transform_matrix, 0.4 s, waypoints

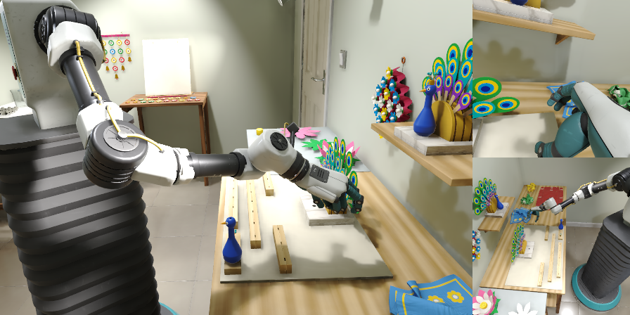R 441 -587 938, 45 7 -89, 44 -88 15, 62, tips 15 8 124, 24 85 125, 6 85 125, -10 40 66, -21 39 60. Base. Camera -149 -1041 1332, 53 77 -35, 82 -57 -4
matrix: 0.776 0.442 0.450 0.441 0.462 -0.884 0.072 -0.587 0.429 0.152 -0.890 0.938; gripper: 0.062; thumb: 0.015 0.008 0.124; index: 0.024 0.085 0.125; middle: 0.006 0.085 0.125; ring: -0.010 0.040 0.066; little: -0.021 0.039 0.060
base: 0.000 0.000 0.000

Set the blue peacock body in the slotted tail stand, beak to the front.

matrix: 0.857 0.050 0.513 0.320 0.143 -0.979 -0.144 -0.501 0.495 0.197 -0.846 0.953; gripper: 0.061; thumb: 0.015 0.009 0.124; ring: -0.010 0.041 0.066
